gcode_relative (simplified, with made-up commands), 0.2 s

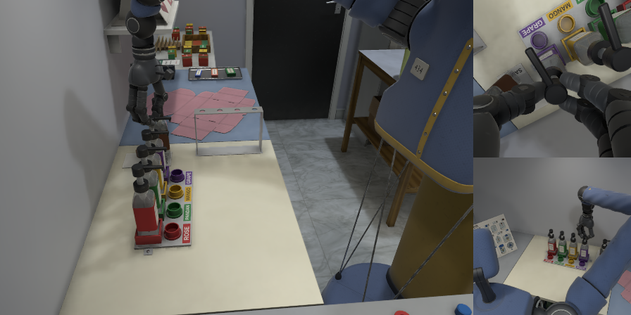R 840 -283 230, 3 3 -100, 69 73 5, 14, tips 0 -18 175, 15 18 177, -15 19 176. Base. Camera 848 684 710, -22 -80 -55, -96 26 0

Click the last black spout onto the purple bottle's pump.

G91 G1 X1.2 Y-0.1 Z-5.0 A0.0 B0.0 C0.0 S0.0
M100 (thumb) 0.0 1.0 -1.0
M100 (middle) 0.0 0.7 1.3
